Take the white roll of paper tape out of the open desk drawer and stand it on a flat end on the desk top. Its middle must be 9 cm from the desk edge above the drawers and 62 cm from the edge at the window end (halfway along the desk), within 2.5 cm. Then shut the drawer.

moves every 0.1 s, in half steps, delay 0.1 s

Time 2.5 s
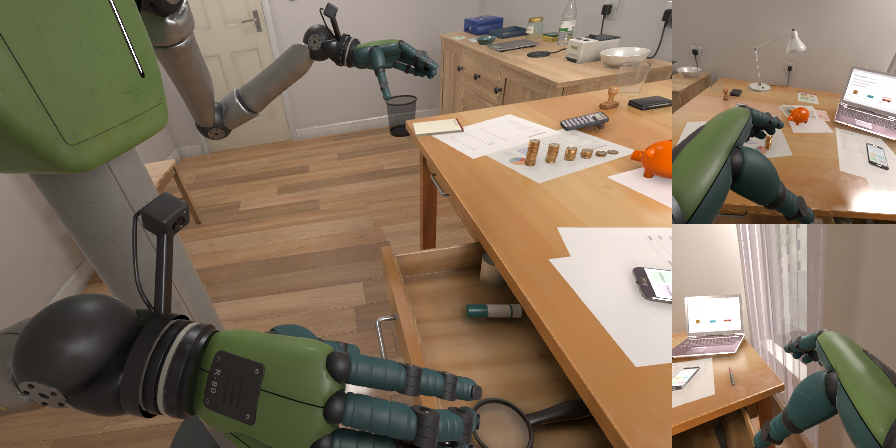C535 R500560287572562531564457436096t515488623i521606624m504606625r487607622l472604602e370569299 L529547444545562436411526463096t515512623i521394624m504394625r487393622l472396602e409561472

hold
R498508512498498502500t500502501i500499500m500499500r500498500l500498501
R495522530492494501500t500509503i500495502m500497501r500495500l500496502
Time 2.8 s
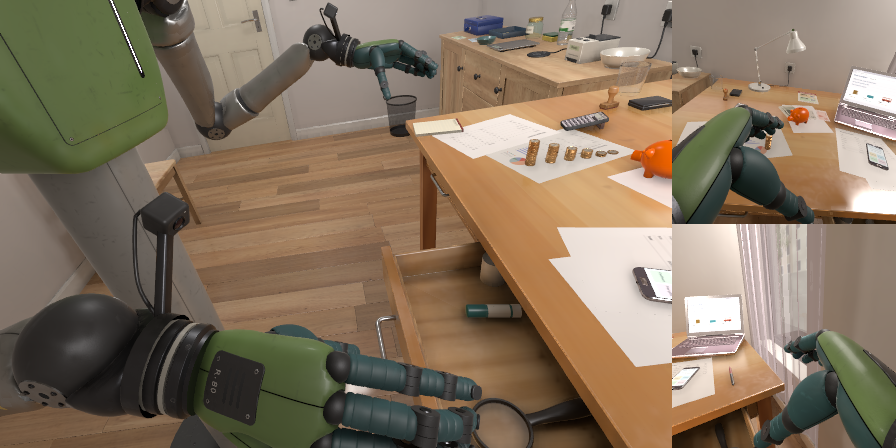C535 R500560287572562531564457436096t515488623i521606624m504606625r487607622l472604602e370569299 L529547443545562436411526463096t515512623i521394624m504394625r487393622l472396602e409561472

R492540551488490502500t500504501i500495501m500495500l500497502
R489556569483486505500t500505501i500495501m500495500r500495500
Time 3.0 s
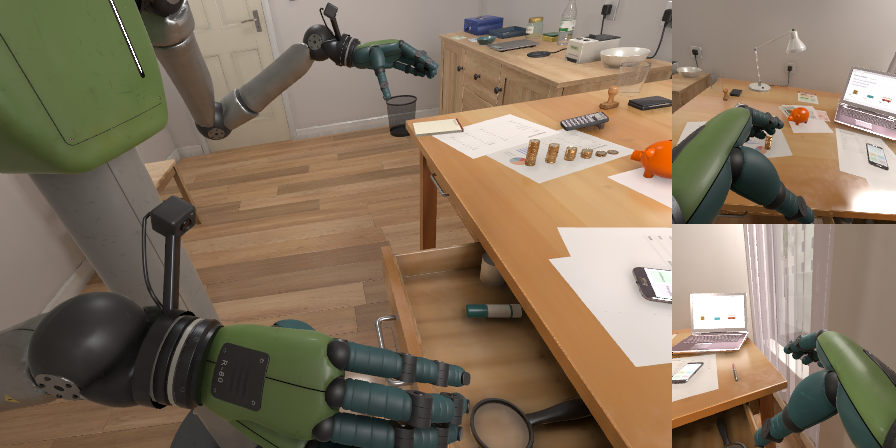C535 R499563291571564530566455440096t515493624i521603625m504605626r488603622l472601604e368569300 L529547444545562436411526463096t515512623i521394624m504394625r487393622l472396602e409561472

R489562579481484505500t500503500i500495500m500491500r500495500l500495502
R486566585479482507500i500495500m500495500r500495500l500497501
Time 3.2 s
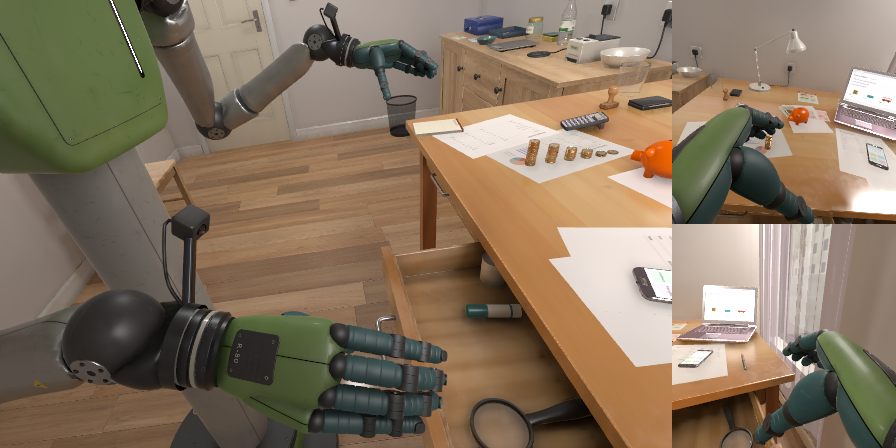C535 R498570299568567530570453447091t515494625i521599626m504601625r488601622l472601604e366568302 L529547444545562436411526463096t515512623i521394624m504394625r487393622l472396602e409561472

R486566585479482507500t500508500i500491500m500492500r500495500l500494503
R486566583479482505500t500508500i500496500r500495500l500494503
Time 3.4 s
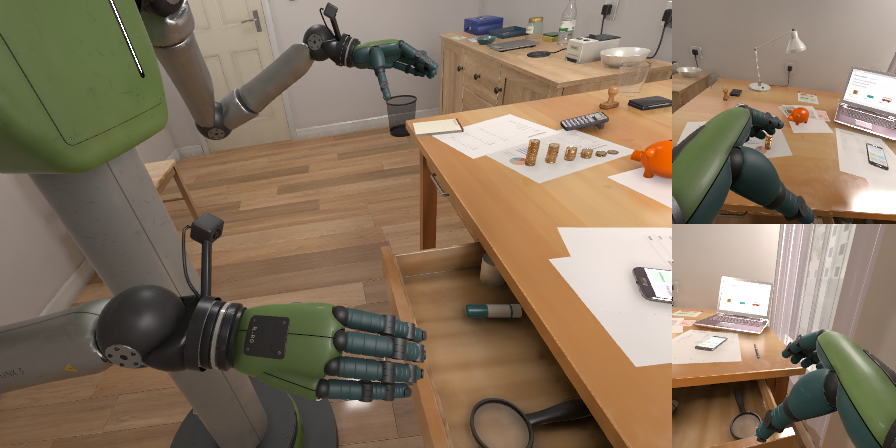C535 R496578309564571528575450456085t515496625i521595626m504596626r488597622l472597606e363568305 L529547444545562436411526463096t515512623i521394624m504394625r487393622l472396602e409561472

R486566583481482505500i500492500m500491500r500490500l501490503
R486568585481482507500t500489498i500496500m500495500r500495500l501492502
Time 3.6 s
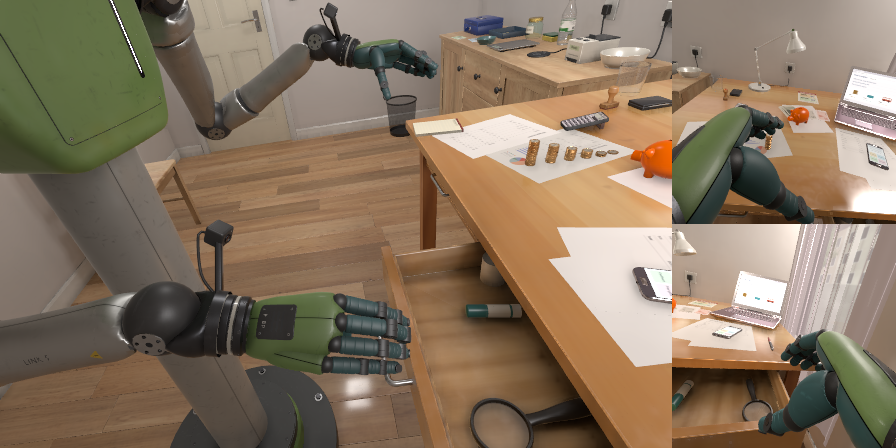C535 R494585318561574527578448465073t515503625i521591626m504592626r488594622l472593608e362568308 L529547444545562436411526463096t515512623i521394624m504394625r487393622l472396602e409561472

R488568583481482507500t500488499i500491500m500491500r500492500l500493501
R491570580481484505500i500496500m500495500r500495500l500495500
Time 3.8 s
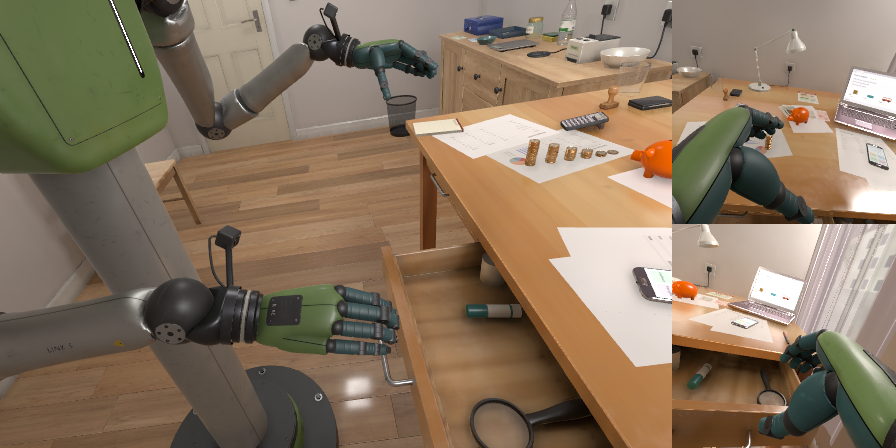C535 R493593327557578525582448474075t515498625i521587626m504588626r488589622l473587609e361569311 L529547444545562436411526463096t515512623i521394624m504394625r487393622l472396602e409561472

R494576572481484505500i500496500m500495500r500495500l500495500
R502584565479482507500i500496500m500495500r500495500
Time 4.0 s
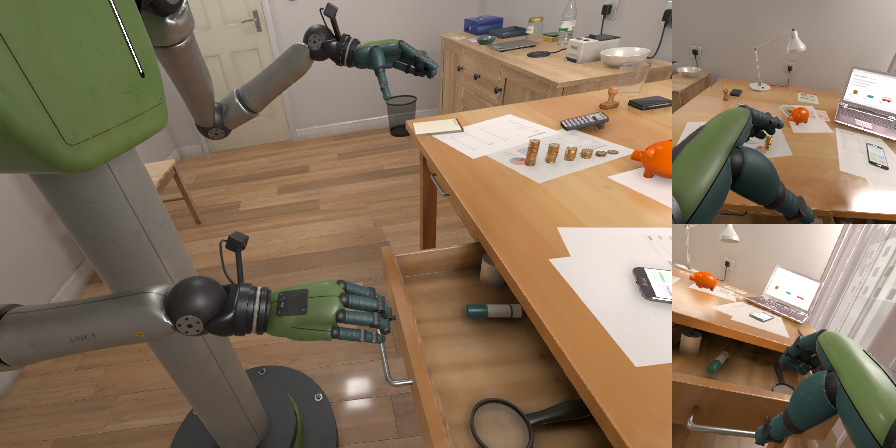C535 R492601335555581523584448483077t515492624i521584626m504584626r488585622l473583609e361569315 L529547444545562436411526463096t515512623i521394624m504394625r487393622l472396602e409561472

R510592548477480506500m500495500r500495500l500498500
R521594530477478506500t500503501i500500499m500499500
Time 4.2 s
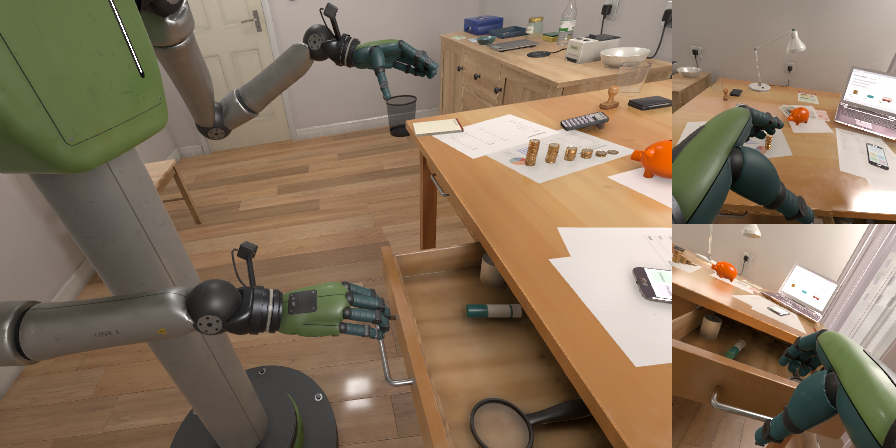C535 R492611342551584519586449493074t515492624i521581626m504581626r488582622l473582609e364570318 L529547444545562436411526463096t515512623i521394624m504394625r487393622l472396602e409561472

R524588514479482507500t500514502i500495499m500498499
R522574504485486506500t500503500i500498500m500499500r500499500
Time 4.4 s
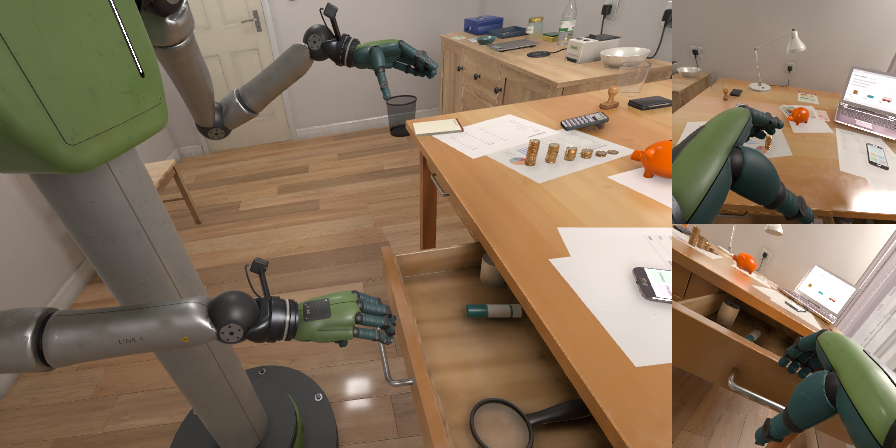C535 R494621344548586516587451505072t515493625i521581625m504580626r488580622l473581609e369571316 L529547444545562436411526463096t515512623i521394624m504394625r487393622l472396602e409561472

R512556502491492503500t500505499
R508542499t500505498
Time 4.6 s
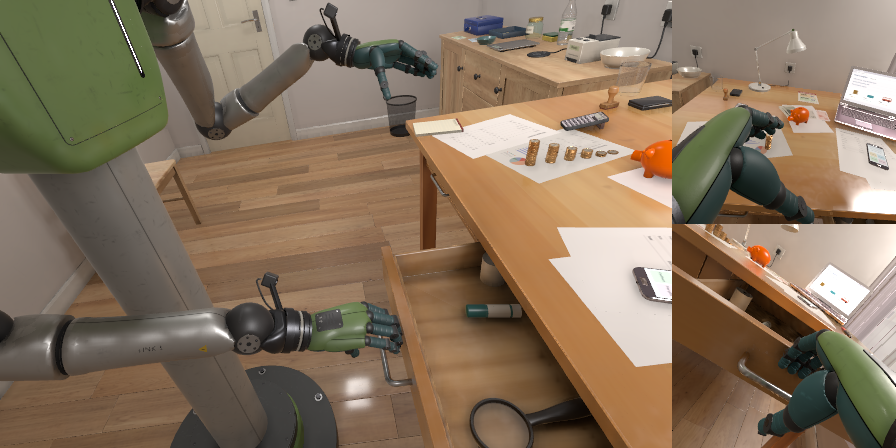C535 R496628345546588514588453511063t515499625i521578625m504578625r488579622l473581609e375572314 L529547444545562436411526463096t515512623i521394624m504394625r487393622l472396602e409561472

R506534501t500509499m500501500
R504530499t500512500
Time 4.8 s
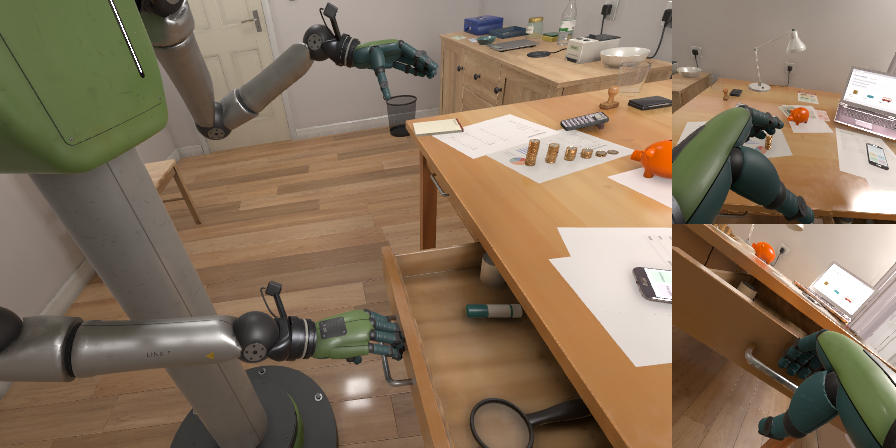C535 R497633345546588513587453512059t515503624i521578625m504576625r488579622l473581609e377572315 L529547444545562436411526463096t515512623i521394624m504394625r487393622l472396602e409561472

R502522498t500507501i500497500m500501500
Rt501519499i500490499m500497499
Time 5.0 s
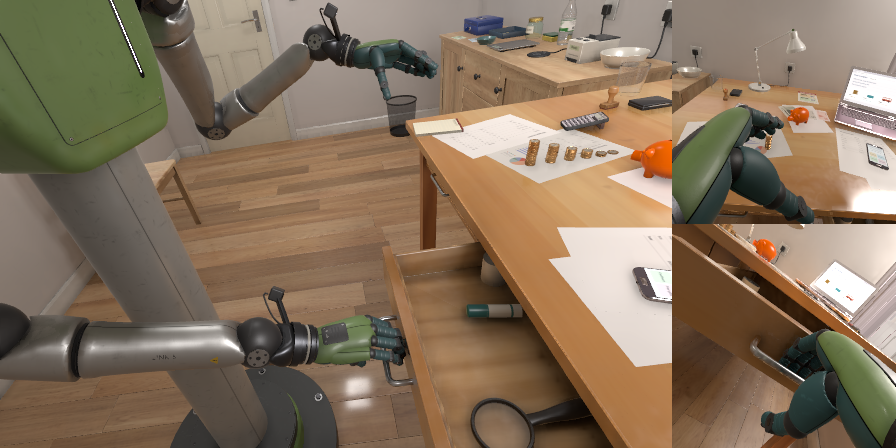C535 R497636344546588513587453512053t515509624i521578625m504576625r488579622l473581609e378573316 L529547444545562436411526463096t515512623i521394624m504394625r487393622l472396602e409561472

R502502500t502528495i500485497m500494498
Rt500501500i500503500m500503501
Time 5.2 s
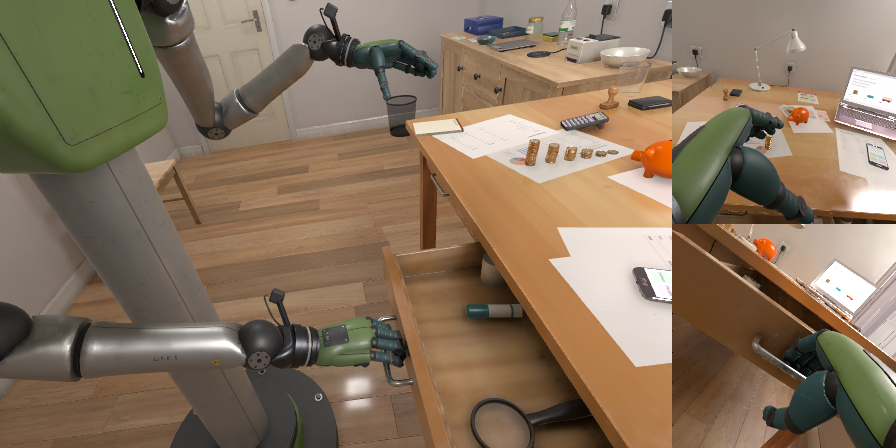C535 R497636344546588513587453512040t515519624i521572625m504575624r488579622l473581609e379573316 L529547444545562436411526463096t515512623i521394624m504394625r487393622l472396602e409561472

Rt499491501i500509501m500505501
hold
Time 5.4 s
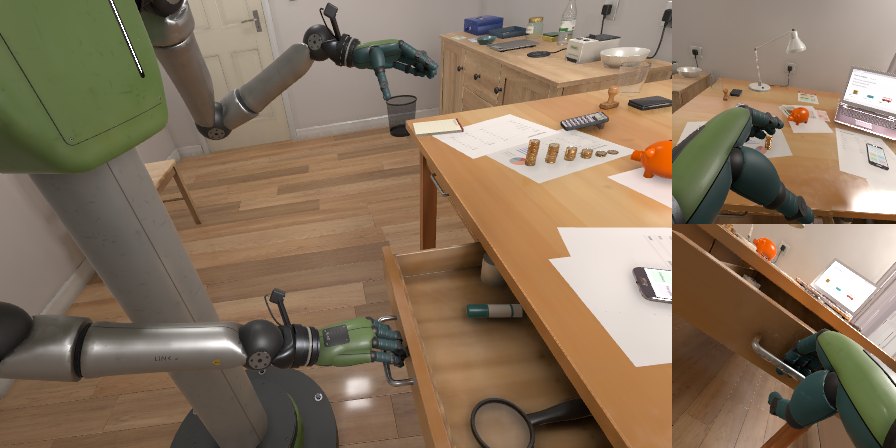C535 R497636344546588513587453512032t516525623i521571625m504574625r488579622l473581609e379573316 L529547444545562436411526463096t515512623i521394624m504394625r487393622l472396602e409561472

hold
R492498501m500504501
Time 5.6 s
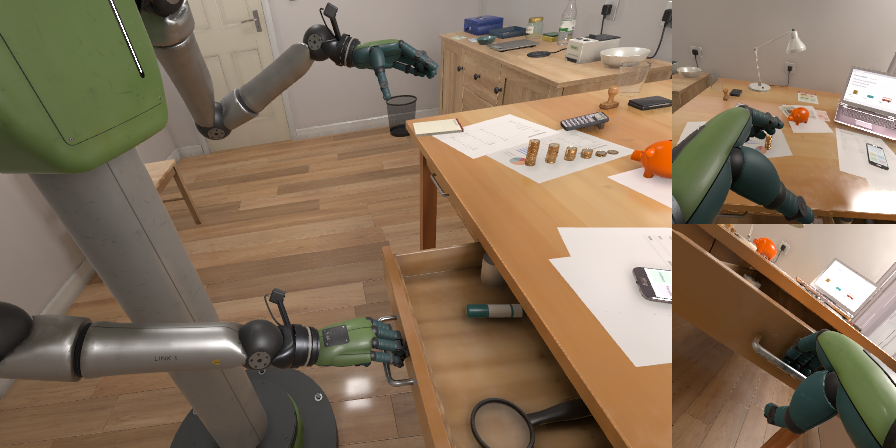C535 R497636344546588513588453511045t515516624i521578625m504575625r488579622l473581609e379573316 L529547444545562436411526463096t515512623i521394624m504394625r487393622l472396602e409561472

R480498499m500505501
R466502496m500502500
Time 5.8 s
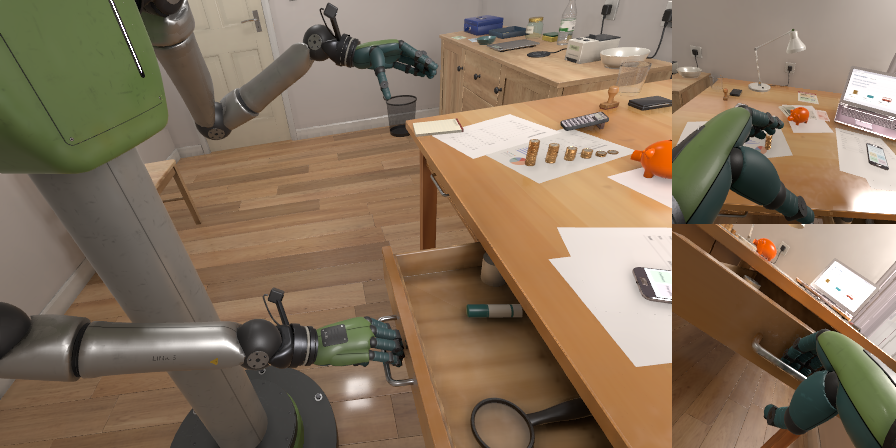C535 R496636345546588513587453511048t515515625i521578625m504578625r488579622l473581609e378573316 L529547444545562436411526463096t515512623i521394624m504394625r487393622l472396602e409561472

R456502497
R450502498m500499500
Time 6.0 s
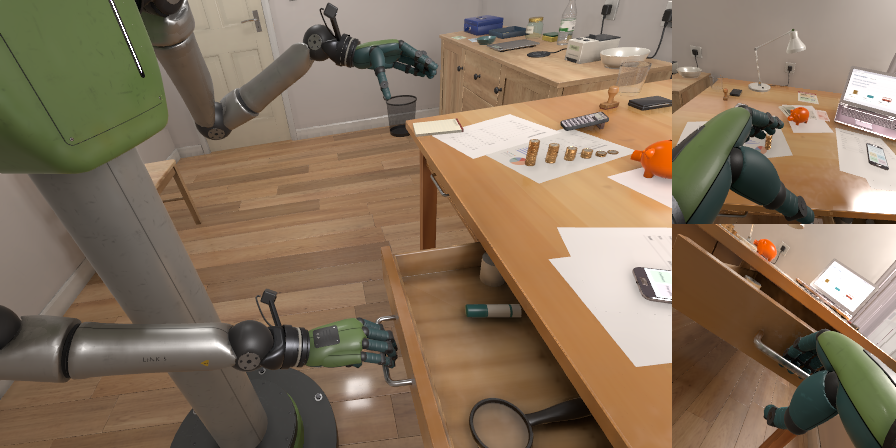C535 R492636344546588513587453511050t515515625i521580626m504580625r488579622l473582609e375572316 L529547444545562436411526463096t515512623i521394624m504394625r487393622l472396602e409561472

R446502497i500497500
R448502498
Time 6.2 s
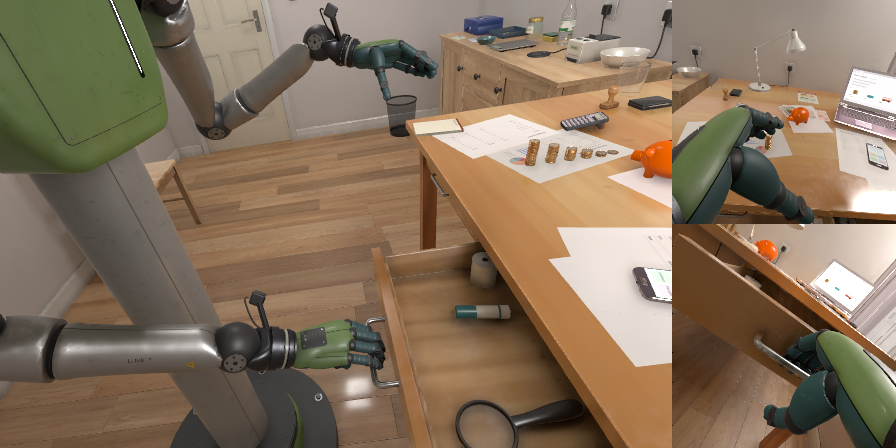C535 R487636344546588513588453512050t515515625i521581626m504579625r488579622l472582609e370571316 L529547444545562436411526463096t515512623i521394624m504394625r487393622l472396602e409561472

R452502496i500496500
R462502498l500498500
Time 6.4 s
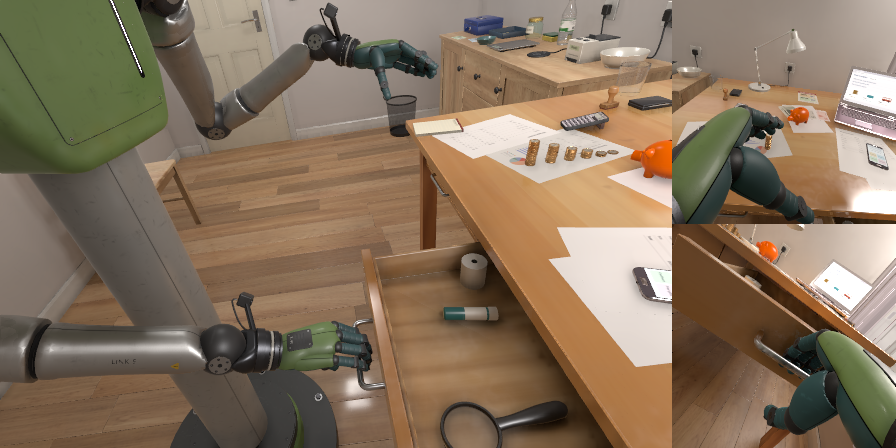C535 R481636344546588513588453512049t515515625i521580626m504579626r488579622l472582609e365570316 L529547444545562436411526463096t515512623i521394624m504394625r487393622l472396602e409561472

R474502498
R486502500i500496499
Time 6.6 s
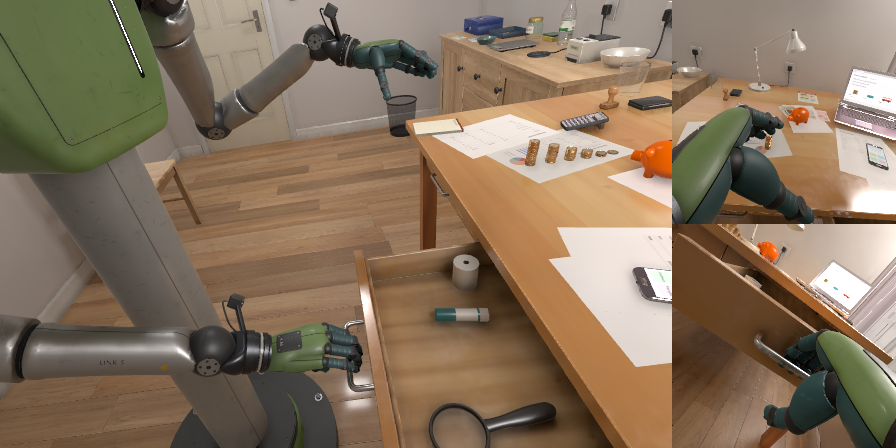C535 R478636343546588513588453512049t515515625i521580626m504579626r488579622l473581609e362569316 L529547444545562436411526463096t515512623i521394624m504394625r487393622l472396602e409561472

hold
hold
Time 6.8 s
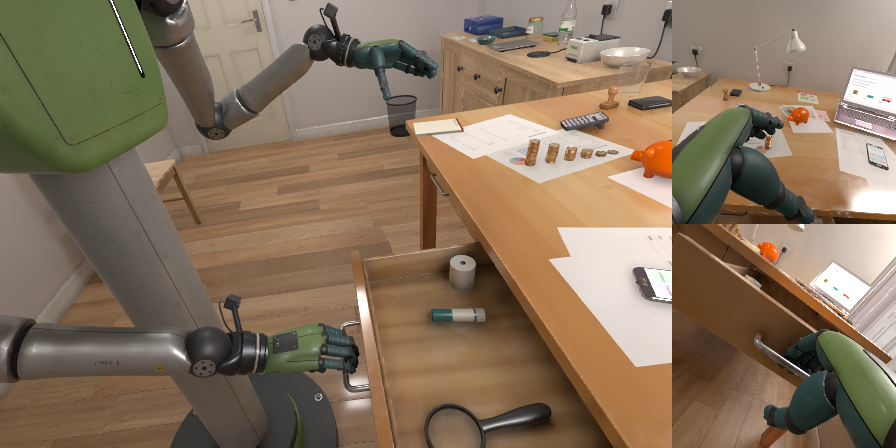C535 R477636343546588513587453512049t515515625i521579625m504579626r488579622l473581609e360569316 L529547444545562436411526463096t515512623i521394624m504394625r487393622l472396602e409561472

Ri500497500
hold
Lr500502500
Li501500500m501500500r500520501l501508504
Li502500500r501552487l503537506
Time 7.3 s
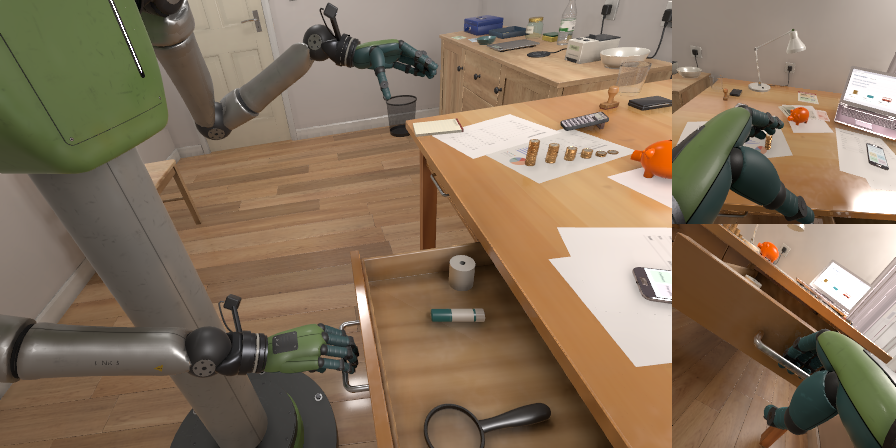C535 R477636343546588513587453512048t515515625i521578625m504579626r488579622l473581609e360569316 L529547444545562436411526463096t515512623i521394624m504394625r487395622l472396602e409561472

Rl500499501 Lm502500500r502563458l507561486
Lr502543447l506554461
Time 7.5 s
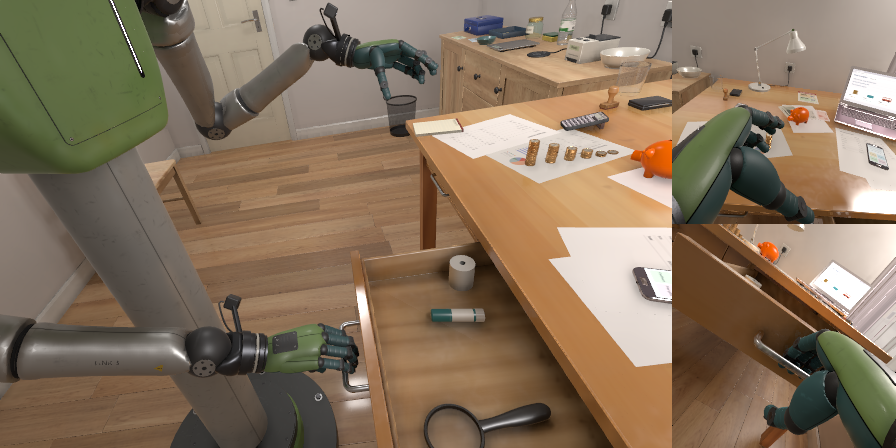C535 R477636343546588513587453512048t515515625i521578625m504579626r488579622l473581609e360569316 L529547444545562436411526463096t515512623i522395624m505394625r488431617l473420609e409561472

Li501500500r502515460l505528455
Lr501501486l501504473
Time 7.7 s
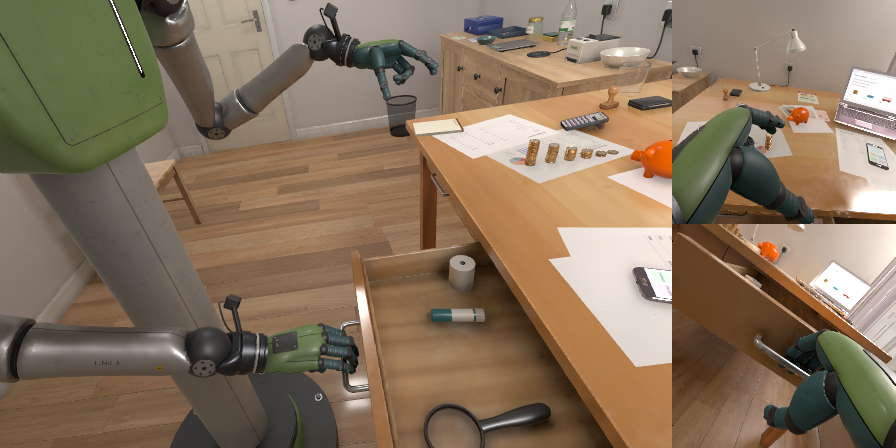C535 R477636343546588513587453512048t515515625i521578625m504579626r488579622l473581610e360569316 L529547444545562436411526463096t515512623i523394624m506394625r489460576l479460580e409561472

Lr500500498l500500491
R500498500 L501502496502500500500t500499500m500501500r500500498
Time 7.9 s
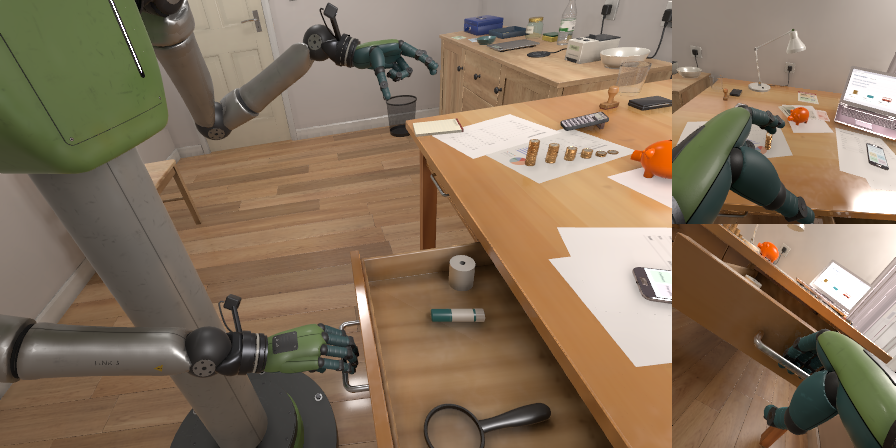C535 R477636343546588513587453512048t515515625i521578625m504579626r488579622l473581610e360569316 L529547444545562436411526463096t515512623i524395624m506394625r490460570l479461564e409561472

R500484500 L499514482508504499500r500499497l500500498
R500468500t500497500i500499500m500502500r500503500l500502499 L500530462516508499500t500498501i500502501m500502500r500500497l500500496
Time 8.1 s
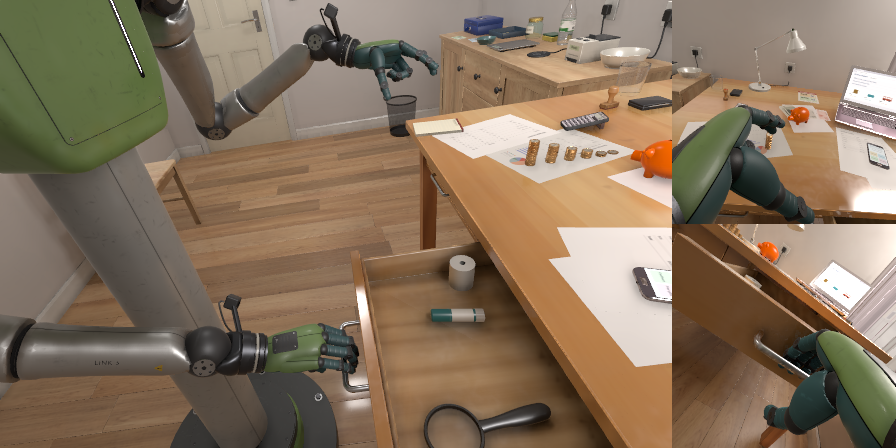C535 R477636343545588513588453512048t515515625i521578625m504579626r488579622l473581610e360569316 L529547443545563437411527463096t515512623i524395624m506394625r490460569l479462563e409561472

R494462501502500502500i500501500l500503499 L499548441526510500500m500502500l500500498
R484466499503500505500m500502500 L500558425535512500500t500497501i500503501m500503500r500500499l500500498
